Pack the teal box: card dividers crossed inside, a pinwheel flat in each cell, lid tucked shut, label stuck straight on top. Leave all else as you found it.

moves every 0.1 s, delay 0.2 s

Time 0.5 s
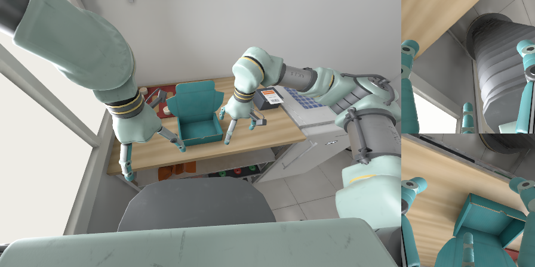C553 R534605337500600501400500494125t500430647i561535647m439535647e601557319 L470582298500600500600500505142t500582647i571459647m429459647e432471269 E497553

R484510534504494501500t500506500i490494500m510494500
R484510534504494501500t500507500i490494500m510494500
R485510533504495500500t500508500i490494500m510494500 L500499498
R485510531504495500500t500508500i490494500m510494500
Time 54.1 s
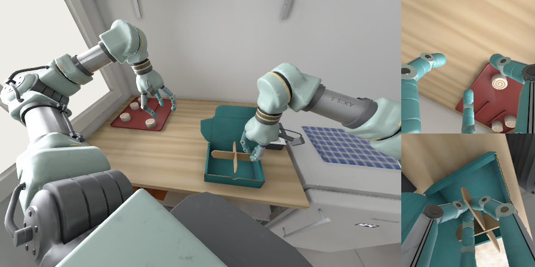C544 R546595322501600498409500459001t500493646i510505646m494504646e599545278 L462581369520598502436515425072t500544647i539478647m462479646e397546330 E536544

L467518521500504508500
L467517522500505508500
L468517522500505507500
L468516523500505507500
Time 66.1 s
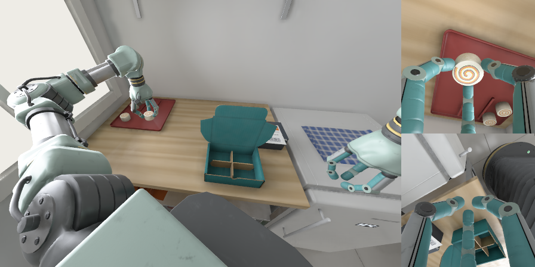C544 R595584294501600499408500460014t500485646i513508647m487508647e632537237 L439598386501600503424502435043t500530646i526485647m474485647e395552330 E536544

L545452457511508500500e508478505
L546456455510508500500e511472507
L548460453510507500500
R500499499 L550465450509507500500
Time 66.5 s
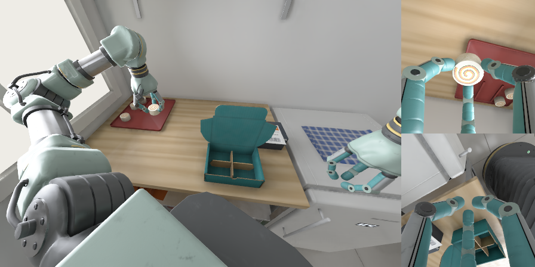C544 R595584294501600499408500460014t500485646i513508647m487508647e632537237 L453582375502599515419511443043t500530646i526485647m474485647e396548330 E536544

L552471449509506500500
L554476448508506500500
L557484449508506500500
L559490449507506500500
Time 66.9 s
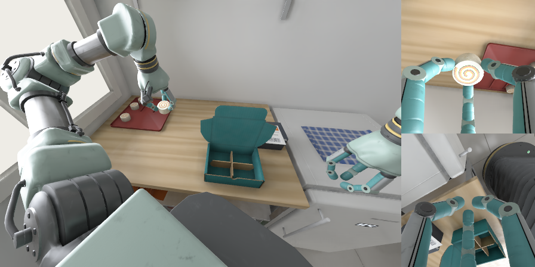C544 R595585295501600499408500460014t500485646i513508647m487508647e632537237 L469570359503596527414517451043t500530646i526485647m474485647e402536333 E536544

L561499451507505500500
L563506454506505500500
L564514459505504500500
L565521463504504500500m505502498
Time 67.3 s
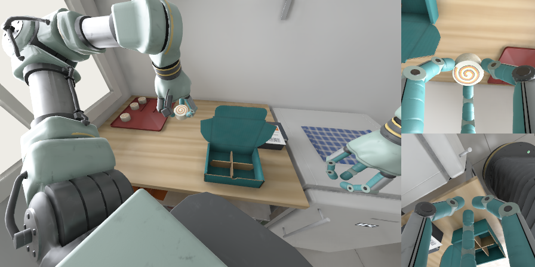C544 R594585295501600499408500460014t500485646i513508646m487508647e632537237 L488566343504593535412520458043t500530646i526485647m474485647e418519338 E536544

L565528469504504500500
L565534474
L563540481502503499500
L562544487502502499500
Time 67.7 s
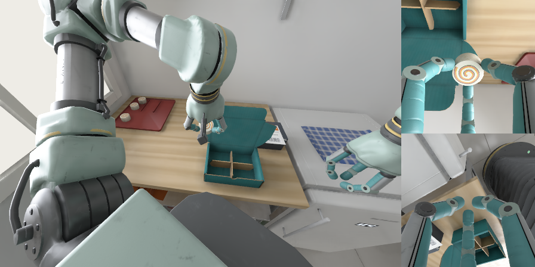C544 R594585295501600499408500460014t500485646i513508647m487508647e631537237 L509572331505591541410521463043t500530646i526485647m475485646e446505341 E536544

L559547493e579532508
L555548497e569540508
L545541500500501499500
L533531501
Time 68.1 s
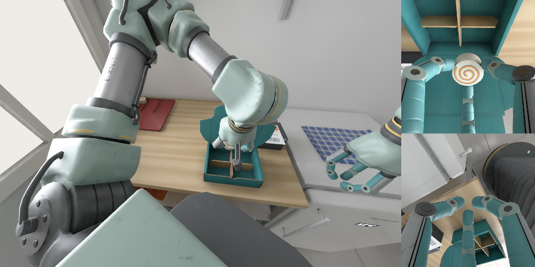C544 R594585295501600499408500460014t500485646i513508647m487508647e631537237 L529586326506590543409522466043t500530646i527485647m475485646e476507343 E536544

L519517501
hold
hold
hold
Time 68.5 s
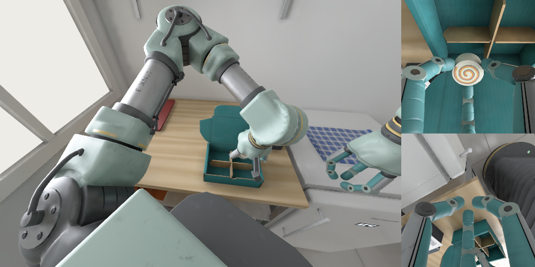C544 R594585294501600499409500460014t500485646i513508647m487508647e631537237 L542598326506590543409522466043t500530646i527485647m475485646e490517344 E536544

hold
Lm503503499
hold
L499499500
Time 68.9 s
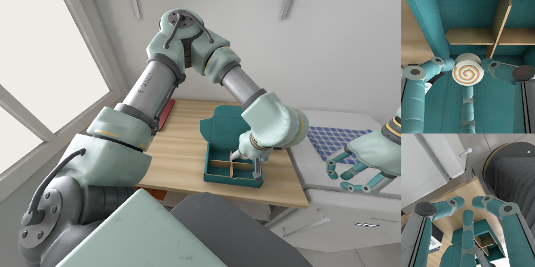C544 R594584294501600499408500460014t500485646i513508646m487508647e631537237 L543598326507590543409523466043t500530646i527485647m475485646e491518344 E536544

L498500501
hold
hold
hold
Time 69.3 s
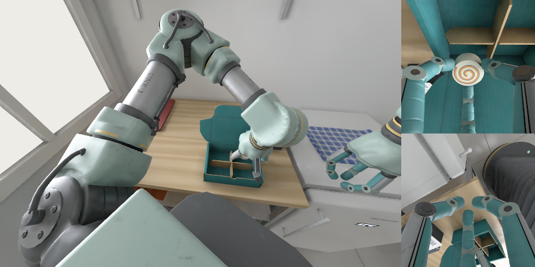C544 R594585294501600499408500460014t500485646i513508646m487508647e631537237 L543599327507590543409523466043t500530646i526485647m475485646e491518344 E536544

hold
L499502500
L499505501501500500500
L499511502
L499515504501500501500
L499517504
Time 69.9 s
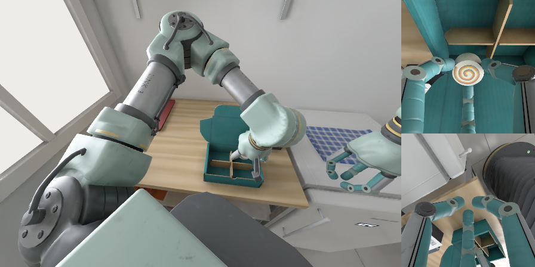C544 R594585294501600499408500460014t500485646i513508646m487508647e631537237 L543600327507590544409523466043t500530646i526485647m475486646e491519345 E536544

L499516504
L499513503
L499510502
L499507502
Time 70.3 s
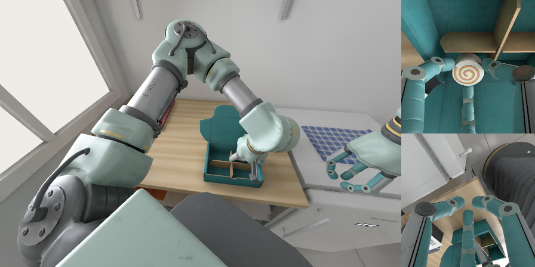C544 R594585294501600499408500460014t500485646i513508647m487508647e631537237 L543605329506589544408522467043t500530646i526485647m475486646e492523346 E536544

L499504501t500498500i496502499m503501500
Lt500499500i499501500m501500500
Lt500501500i501500500m499500500
Lt500502500i502499500m498499500
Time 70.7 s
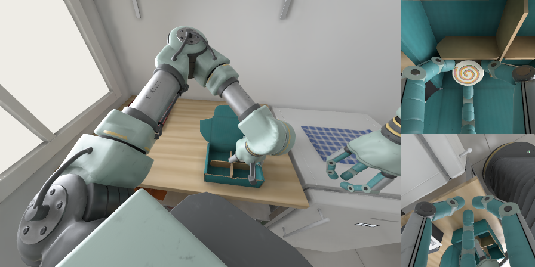C544 R594585294501600499408500460014t500485646i513508647m487508647e631537237 L543608330506590544408522467043t500530647i526485647m475485647e493526347 E536544

Lt500503500i503498500m498499500
hold
hold
Lm499499500
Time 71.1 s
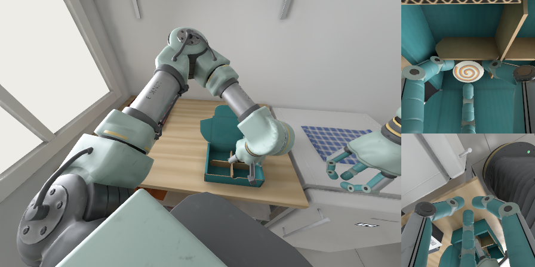C544 R594585294501600499408500460014t500485646i513508646m487508647e631537237 L543609330506589544408522467047t500532647i528484647m473485647e493526347 E536544

hold
Lm498499500
Lm498499499
hold
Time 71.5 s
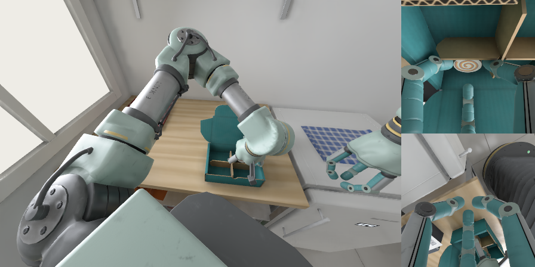C544 R594585294501600499408500460014t500485646i513508647m487508647e631537237 L543608330506590544408522467050t500534647i529483647m473484647e493526347 E536544

hold
L499497499
L499494498
L499487496e499494498
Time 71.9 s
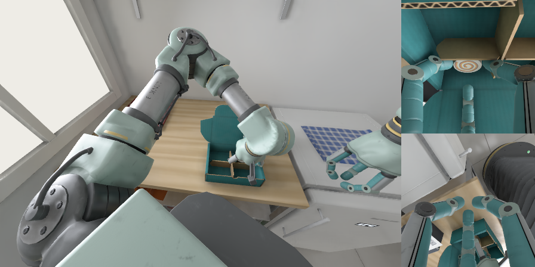C544 R594585294501600499408500460014t500485646i513508646m487508647e631537237 L543608330506590544408522467051t500534647i530483647m471483646e493526347 E536544

L498479494t500504500i503498500m496498501e497487496
L493469492i504498500m496498501e491478494
L486461491t500504500e483471493
L471456492500499500500m498499500e468466494
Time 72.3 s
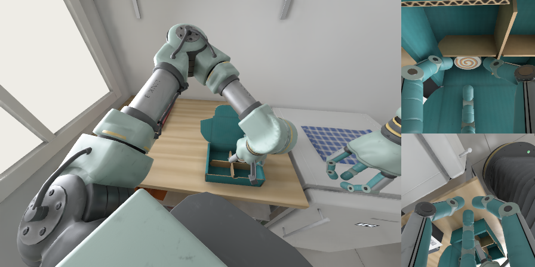C544 R594585294501600499408500460014t500485646i513508646m487508647e631537237 L543606329506590544408522467053t500535647i530483647m470483646e493524346 E536544

L457453494499499500500
L444454499498498500500
L437456503
L432461509497498500500
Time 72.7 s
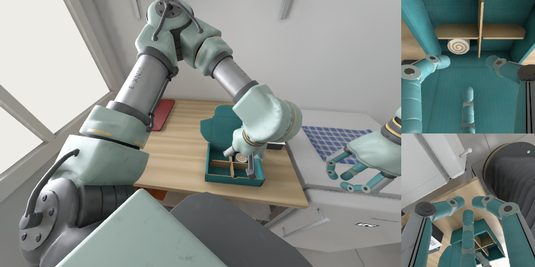C544 R594585294501600499408500460014t500485646i513508647m487508647e631537237 L535592326506590544409522466060t500538647i533481647m467481647e483512344 E536544

L430467514497498500500e404501499
L429473520496497500500e399517499
L429479526495496500500
L428487530495495499500
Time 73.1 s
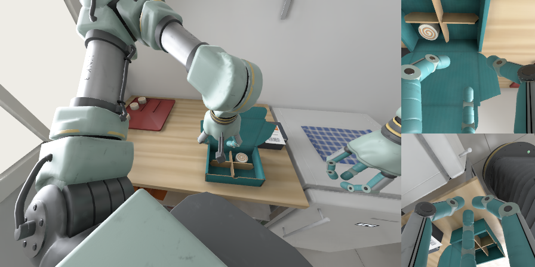C544 R594584295501600499408500460014t500485646i513508647m487508647e631537237 L514579329506591542409522464060t500538647i534481647m467481647e455505342 E536544

L428494533495495499500
L430501536495495499500
L432506540495494499500
L434510543495493500500
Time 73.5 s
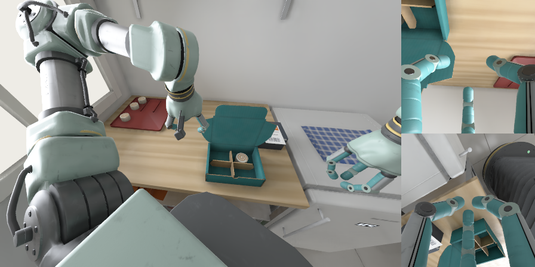C544 R594584295501600499409500460014t500485646i513508647m487508647e631537237 L491573338505593537411521459060t500538647i534481647m467481646e421517339 E536544

L435514545495493500500
L437517546494493500500
L438520547494492500500
L438522547494492500500
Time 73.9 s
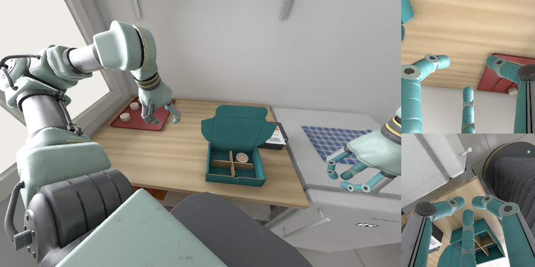C544 R594584295501600499409500460014t500485646i513508647m487508647e632537237 L469576351505595531415520452060t500538647i534481647m467481646e399540331 E536544

L439523547494491500500
L439523547493490500500
L439524547493490500500
L438524547493489501500
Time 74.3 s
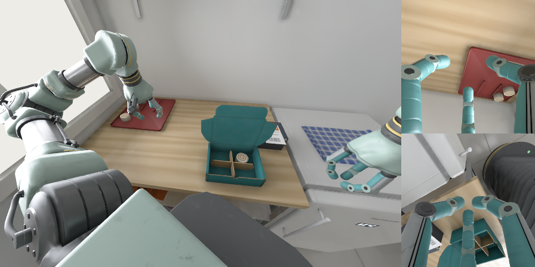C544 R595584295501600499408500460014t500485646i513508647m487508647e632537237 L449583367505597524419518444060t500538647i534481647m467481646e390556324 E536544

L437524546493489501500e502503502
L436523545492488501500
L435521543491487501500
L436517541491487502500
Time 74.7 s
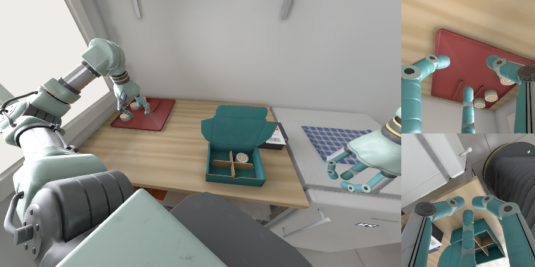C544 R595584295501600499409500460014t500485646i513508647m487508647e632537237 L429591382503599515427513433060t500538647i534481647m467481646e388560321 E536544

L437514537492487502500
L447510529494489502500
L459506521495491502500
R500499498 L475503512
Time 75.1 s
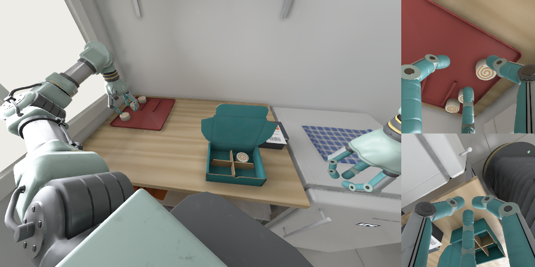C544 R595583295501600499409500460014t500485646i513508647m487508647e632537237 L408598396502600504437505423060t500538647i534481647m467481646e392555326 E536544

L487500505499497502500
hold
hold
hold
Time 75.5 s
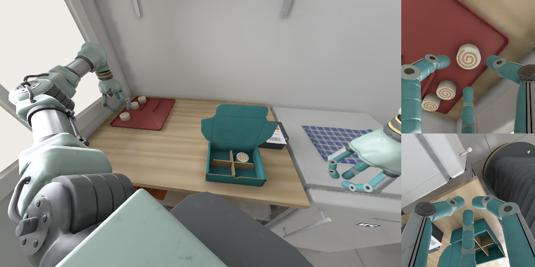C544 R595584294501600499408500460014t500485646i513508647m487508647e632537237 L398600402501600500443500418060t500538647i534481647m467481646e397550331 E536544

hold
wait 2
L502498497
hold
hold
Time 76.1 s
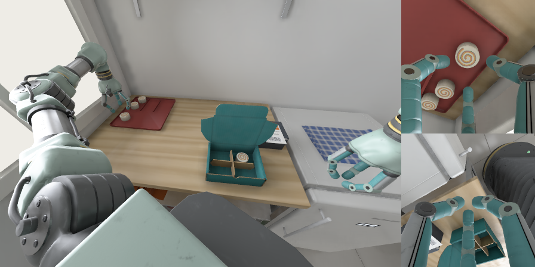C544 R595583294501600499408500460014t500485646i513508647m487508647e632537237 L397600402500600500443500418060t500538647i534481647m467481646e397550331 E536544

hold
L501503498e501497501
L501509498
L501517497
L501523497
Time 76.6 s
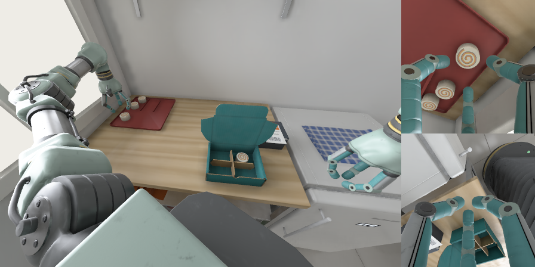C544 R595584294501600499409500460014t500485646i513508647m487508647e632537237 L397600402500600500443500418060t500538647i534481647m467481646e397550331 E536544

L501524497
L500521498t500495500i496502500m503502500
L501514498t500494500i495503500m504502500
L501509498t500494500i495503500m504502500
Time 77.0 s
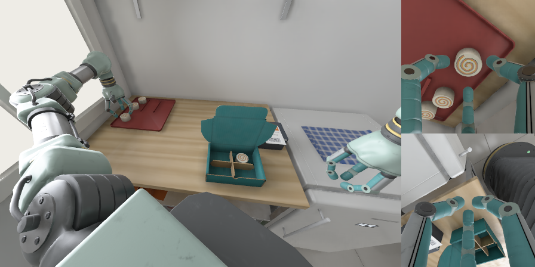C544 R595585294501600499408500460014t500485646i513508646m487508647e632537237 L398608401500600500443500418060t500538647i534481647m467481646e396553330 E536544

Lt500494500i495503500m504502500
Lt500494500i495503500m504502500
Lt500494500i495503500m504502500
Lt500499499i499500499m504502500
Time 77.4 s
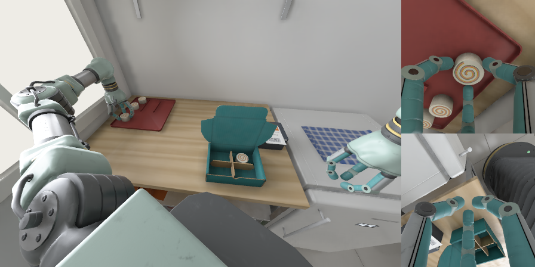C544 R595585294501600499408500460014t500485646i513508647m487508647e632537237 L398613401500600500443500418049t500531647i528484647m471483646e396554330 E536544

Lt500497498i496502498m503502499
Lt500495498i494504497m504503498
L500496498t500495499
L500494498i495503499
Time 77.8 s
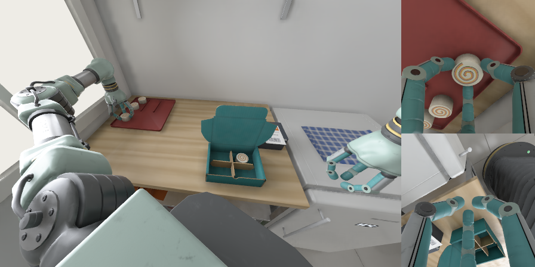C544 R595585294501600499408500460014t500485646i513508647m487508647e632537237 L398613401500600500443500418044t500529647i527484647m473484647e396554330 E536544

L500489498m504502499
L500486498
L500481498
L501478498
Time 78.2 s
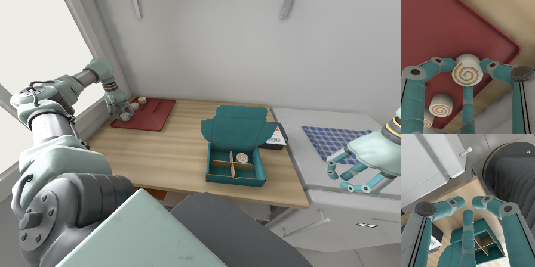C544 R595585294501600499408500460014t500485646i513508647m487508647e632537237 L398612401500600500443500418043t500528647i526485647m473484646e396553330 E536544

L501476499
L501478498
L500485498
hold
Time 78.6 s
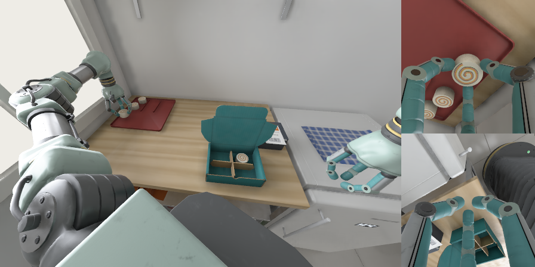C544 R595585294501600499408500460014t500485646i513508646m487508647e632537237 L398606401500600500443500418043t500528647i526485647m473484646e396552330 E536544

hold
hold
L508494495
L517489490
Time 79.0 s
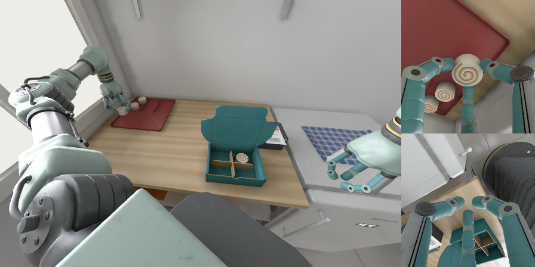C544 R595585294501600499408500460014t500485646i513508646m487508647e632537237 L398602401500600500443500418043t500528647i526485647m473484646e396551331 E536544

L532481482
L544475475501501500500
L553470470
L557468467501502500500
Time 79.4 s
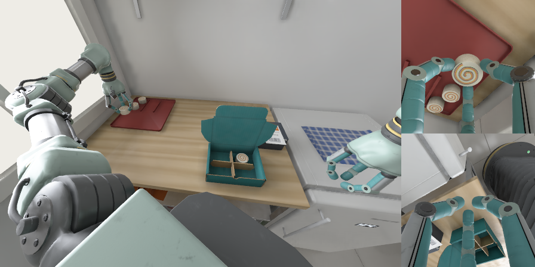C544 R595585294501600499408500460014t500485646i513508647m487508647e632537237 L404599398500600500443500418043t500528647i526485647m473484646e395552329 E536544

L558466466
L558466465501502499500
L558466465502502499500
L558465464502502499500
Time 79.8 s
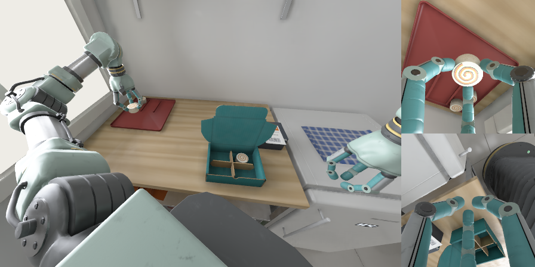C544 R595585294501600499408500460014t500485646i513508647m487508647e632537237 L423589388500600502442501419043t500528647i526485647m473484646e393553327 E536544

L558465464502503500500
L558465463502503500500e516472512
L558466463502503500500
L557467462502503499500
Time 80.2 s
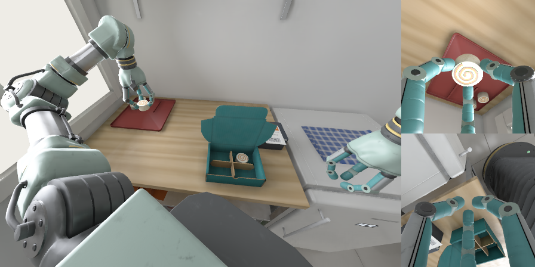C544 R595585295501600499408500460014t500485646i513508647m487508647e632537237 L442578377500600505439504420043t500528647i526485647m473484646e395549329 E536544

L556468462502504499500
L557469462502504499500i496504499
L557470462503504500500
L558471461504505500500
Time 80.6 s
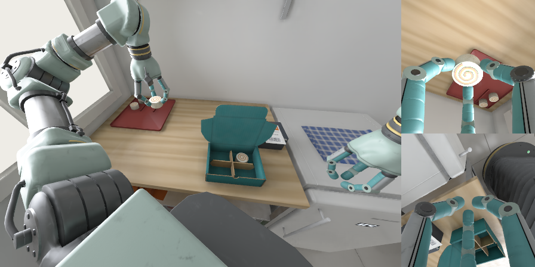C544 R594584295501600499409500460014t500485646i513508647m487508647e632537237 L461567365500600508436507423043t500528647i526485647m473484646e401538333 E536544

L558474460504505500500
L559476460504506499500
L560480460505506500500
L560484459506507500500
